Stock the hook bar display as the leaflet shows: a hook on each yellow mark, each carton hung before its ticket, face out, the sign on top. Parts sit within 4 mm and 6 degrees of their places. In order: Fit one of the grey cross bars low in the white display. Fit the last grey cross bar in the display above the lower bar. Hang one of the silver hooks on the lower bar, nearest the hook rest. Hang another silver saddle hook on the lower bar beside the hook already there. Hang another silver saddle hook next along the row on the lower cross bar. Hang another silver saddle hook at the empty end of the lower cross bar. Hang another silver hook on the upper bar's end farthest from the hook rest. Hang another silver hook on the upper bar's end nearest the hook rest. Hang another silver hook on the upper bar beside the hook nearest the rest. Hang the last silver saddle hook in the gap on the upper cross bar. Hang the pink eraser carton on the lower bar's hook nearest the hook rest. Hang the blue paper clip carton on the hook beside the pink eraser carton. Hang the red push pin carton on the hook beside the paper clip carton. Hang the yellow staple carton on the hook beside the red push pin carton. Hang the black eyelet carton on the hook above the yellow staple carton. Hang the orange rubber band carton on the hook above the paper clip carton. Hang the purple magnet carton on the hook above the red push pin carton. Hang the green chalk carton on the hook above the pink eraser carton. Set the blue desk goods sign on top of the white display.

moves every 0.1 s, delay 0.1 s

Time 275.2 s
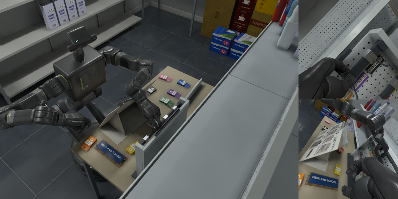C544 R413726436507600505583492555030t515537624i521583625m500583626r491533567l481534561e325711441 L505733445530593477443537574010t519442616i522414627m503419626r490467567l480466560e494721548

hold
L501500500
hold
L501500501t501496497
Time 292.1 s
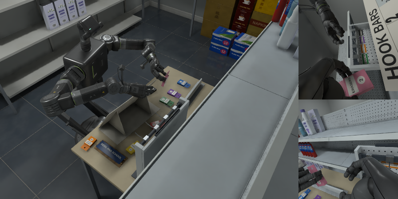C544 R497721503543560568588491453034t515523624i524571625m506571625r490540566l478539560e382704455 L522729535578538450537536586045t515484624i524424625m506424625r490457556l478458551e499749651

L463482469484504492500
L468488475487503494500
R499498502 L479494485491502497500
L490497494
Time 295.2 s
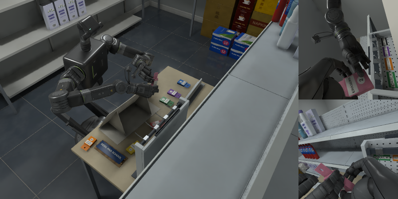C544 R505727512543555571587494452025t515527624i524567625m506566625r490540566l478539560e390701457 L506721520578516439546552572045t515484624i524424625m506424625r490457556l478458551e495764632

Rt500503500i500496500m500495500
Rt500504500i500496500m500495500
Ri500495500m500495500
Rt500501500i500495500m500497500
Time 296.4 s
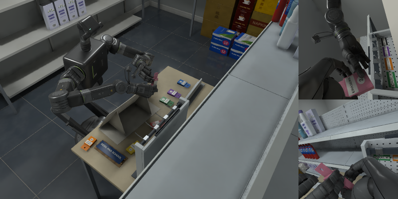C544 R505727512544555571587493452012t515532624i524558625m507558625r490540562l479540556e390701457 L506721520578516439546552572045t515484624i524424625m506423625r490457556l478458551e495764632

Rr500500497l500500498
hold
Rm499494497r500501497l500501498 Lt500494500i500503500m500503500
Lt501500500i500500501m500501500
Lt500501500i500499500m500499500
Rr500501498l500501498 Lt500501500i500498500m500498500
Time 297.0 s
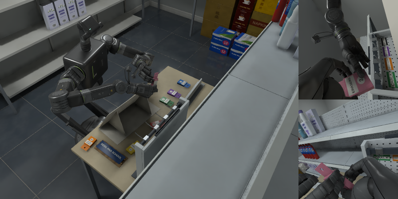C544 R505727512544555571587493452011t515531624i524558625m506557625r490540558l478541553e390701457 L506721520578516439546552572046t515485624i524423626m506423625r490457556l478458551e495764632

Lt500502500m500497500
Lt500502500i500497500m500497500
Rr500502499 Lt500507500i500493500m500493500r500501504l500501503
Lt500506500i500493500
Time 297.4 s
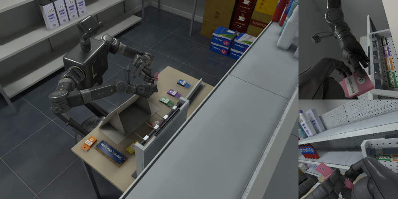C544 R505727512543555571587493452011t515531624i524558625m506557625r490541556l478541551e390701457 L506721520578516439546552572051t515487624i524421626m506420625r490457556l478458551e495764632

Lt500504500r500502507l501502506
Lr500501504l500501503
Lr500500502l500500503
Lr500500502l500500502
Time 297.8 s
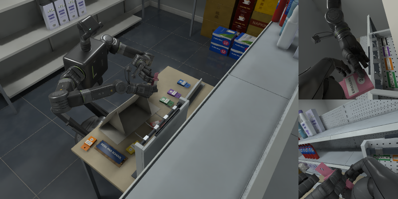C544 R505727512543555571587494452011t515531624i524558625m506557625r490543556l478542551e390701457 L506721520578516439546552572063t515492624i524415626m506414625r490459562l478460556e495764632

hold
Lr500500502
Lr500500502l501500501
L498499502
L489497509
L481495516l500501501
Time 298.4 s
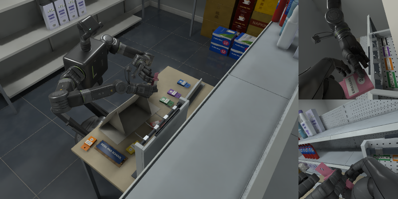C544 R505727512543555571587494452011t515531624i524558625m506557625r490543556l478542551e390701457 L505721520578516439546552572063t515492624i524414626m506414625r490459565l479460559e495764632

L477493524498501500500
L480494529496502501500
L489496539491504504500r500500501
L498498548487506506500
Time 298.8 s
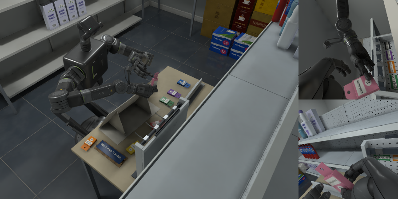C544 R504727512543555571587493452011t515531624i524558625m506557625r490543556l478542551e390701457 L497719529576514437547555569063t515492624i524414626m506414625r490459566l478461560e494766637

L504500555484508508500
R500500500 L506501558484508508500
R503505488503502497500e497504498 L507503558484507509500
R507512474506505494500 L509505557485507511500
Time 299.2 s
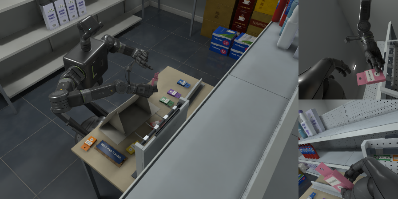C544 R505728512544555571587493452011t515531624i524558625m506557625r490543556l478542551e390701457 L498719550568508428546572552063t515492624i524414626m506414625r490459566l478461560e486775659

R507523462508506492500 L512508557486507512500
R504532457508506491500 L514509556487507513500
R497540459507503491500 L515510555488507514500
R490545464505500491500 L517510555489508514500
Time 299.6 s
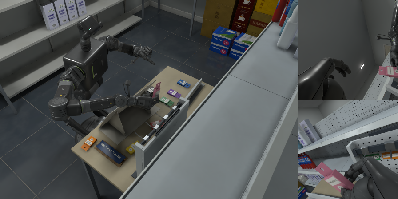C544 R508737497554542572582489444011t515531624i524558625m506557625r490543556l478542551e388711454 L503722572560505420536587533063t515492624i524414626m506414625r490459566l478461560e469779682

R485549472503498492500 L518511555490508515500
R483552478503497493500t500511497r499500500 L519511555491508516500
R484554485503496494500 L519510554492508517500
R488556489504497494500 L519508553492508516500
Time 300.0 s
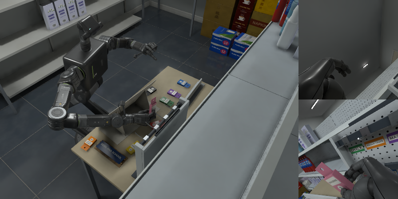C544 R502757486556533576583484446011t515531624i524558625m506557625r490543556l478542551e381726451 L509727593549506413520596518063t515492624i524414626m506414625r490459566l478461560e453771699

R496557494506498495500 L517504552491508516500
R505557497509500496500 L514501551491507516500
R517553499513502498500 L509498544492506514500
R526548500515505499500 L506496534493504510500
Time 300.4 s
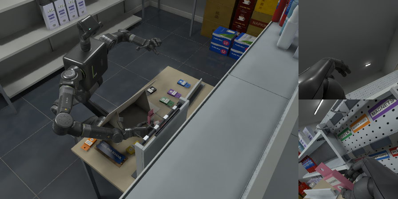C544 R501779484556522580583483446011t515531624i524558625m506557625r490543556l478542551e385738451 L514728613538505408500600506063t515492624i524414626m506414625r490459566l478461560e443759710

R529537501514506500500 L503496521
R526526501512506500500 L501498509498500502500
R516512501
R507504500503502500500
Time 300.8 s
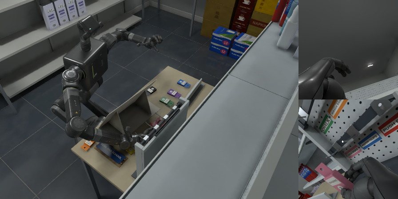C544 R512793484562507578579493439011t515531624i524558625m506557625r490543556l478542551e398751456 L515727620535503406493600501063t515492624i524414626m506414625r490459566l478461560e439757711

hold
R499499500
hold
hold
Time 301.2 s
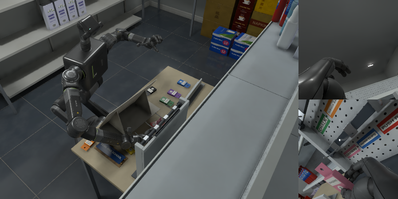C544 R513793484562506578578494438011t515531624i524558625m506557625r490543556l478542551e400753457 L515727620535503406493600501063t515492624i524414626m506414625r490459566l478461560e439758711

hold
R500499499 L500499499
hold
L500499499
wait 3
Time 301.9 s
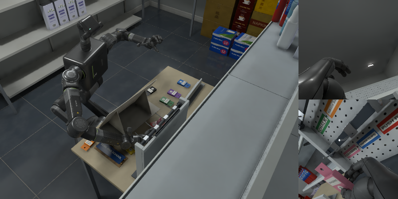C544 R513793484562506578578494438011t515531624i524558625m506557625r490543556l478542551e400752457 L516727620535503406493600501063t515492624i524414626m506414625r490459566l478461560e439758711

R503492497501499502500
R507485494501499503500
R509485492
R509491492500500501500
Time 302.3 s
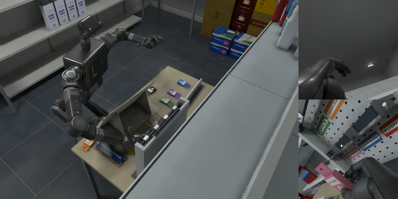C544 R515790483562507578579496439011t515531624i524558625m506557625r490543556l478542551e401750456 L516727620535503406493600501063t515492624i524414626m506414625r490459566l478461560e439758711

R509497493
R509501493
R508504493
R509504492
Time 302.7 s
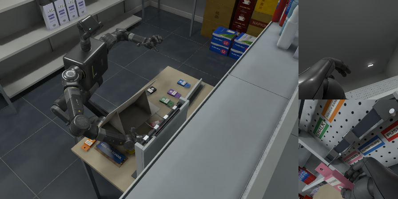C544 R519789480561508579579497439011t515531624i524558625m506557625r490543556l478542551e404749457 L516727620535503406493600501063t515492624i524414626m506414625r490459566l478461560e439758711

R511503491
R513502489
R511503490
R508503493
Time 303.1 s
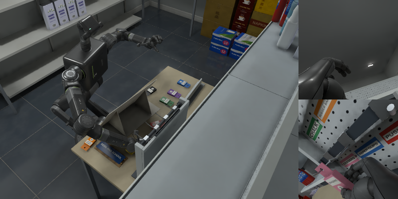C544 R523791476561507579579497439011t515531624i524558625m506557625r490543556l478542551e409750459 L516727620535503406493600501063t515492624i524414626m506414625r490459566l478461560e439758711

R504502496
hold
hold
hold
Rt500505499i500498500m500497499
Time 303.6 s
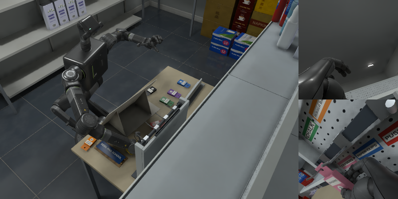C544 R525792475561507579579497439011t515531624i524558625m506557625r490543556l478542551e412751461 L516727620535503406493600501063t515492624i524414626m506414625r490459566l478461560e439758711

Rt500501500i500499500m500499500
Rt500499500i500501500m500501500
Rt500499500i500502500m500502500
Rt500498500i500503500m500503500
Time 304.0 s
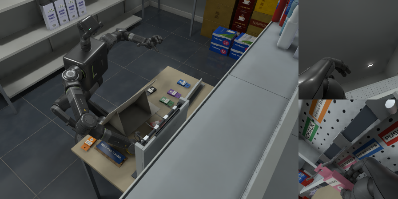C544 R525792475561507579579497439014t515529624i524559625m506559625r490543556l478542551e412751461 L516727620535503406493600501063t515492624i524414626m506414625r490459566l478461560e439758711

Rt500498500i500503500m500503500
Rt500492500i500510500m500510500r500499504l500499503
Rt500493500i500510500m500510500
Rt500496500m500508500r500498507l501498506
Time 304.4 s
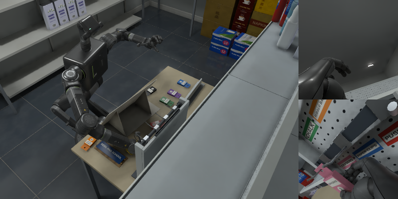C544 R525792475561507579579497439026t515525625i524566625m506566625r490542558l478541552e412751461 L516727620535503406493600501063t515492624i524414626m506414625r490459566l478461560e439758711

hold
Rr500500504l500500503
Rr500500502l500500502
Rr500500502
hold
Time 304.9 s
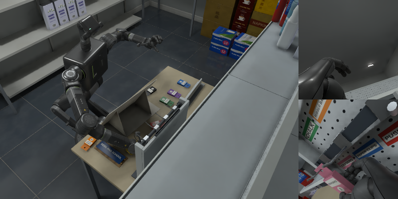C544 R525792475561507578579497439034t515523624i524571625m506571625r490541564l478539558e412751461 L516727620535503406493600501063t515492624i524414626m506414625r490459566l478461560e439758711

Rr500500502l501500501
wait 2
R493500491 L501502501502497504500
R485500484e492493495 L504505501504494508500
R474499484497498500500 L507509502505491512500
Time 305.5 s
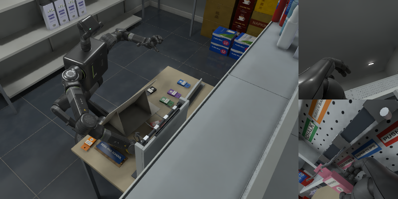C544 R524792473561508579579497439034t515523624i524571625m506571625r490541566l479539559e411750461 L516728620537506407490599502063t515492624i524414626m506414625r490459566l478461560e438758711

R466497492494496500500 L509510502506489514500
R456497498490494499500 L512512502507488515500
R448494503488493498500 L514513501507488515500
R445489505487492495500 L516515500507488515500
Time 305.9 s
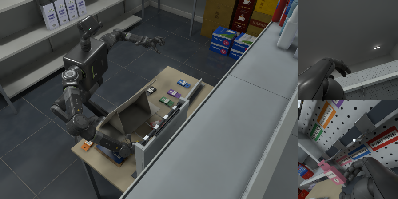C544 R509792470557515581582491444034t515523624i524571625m506571625r490541566l479539559e402746456 L521733621548522415470595508063t515492624i524414626m506414625r490459566l478461560e434759712

R445483506487493492500 L518516500507488516500
R449475506488493488500 L520517499506488516500
R456467505490494485500 L521518498506488515500
R465460504492494483500 L523520498506487515500
